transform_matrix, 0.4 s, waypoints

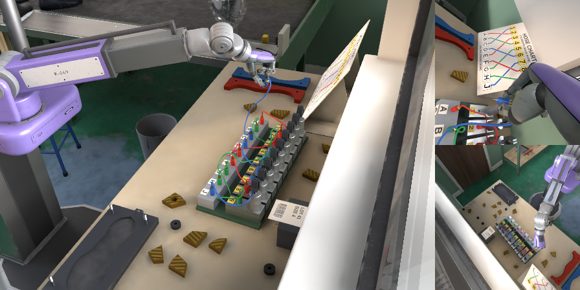R 787 335 228, 27 0 -96, 52 84 14, 0, tips 15 36 122, 16 59 122, 7 33 70, -8 29 64, -17 31 57. Base. Camera 1186 -884 962, -34 72 -61, 92 40 -4
matrix: -0.812 0.517 0.270 0.787 0.537 0.844 0.000 0.335 -0.228 0.145 -0.963 0.228; gripper: 0.000; thumb: 0.015 0.036 0.122; index: 0.016 0.059 0.122; middle: 0.007 0.033 0.070; ring: -0.008 0.029 0.064; little: -0.017 0.031 0.057
base: 0.000 0.000 0.000

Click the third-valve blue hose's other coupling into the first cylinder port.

matrix: -0.736 0.353 0.579 0.834 0.299 0.935 -0.189 0.355 -0.608 0.034 -0.793 0.177; thumb: 0.017 0.053 0.116; index: 0.018 0.046 0.118; middle: 0.007 0.033 0.071; little: -0.016 0.031 0.058
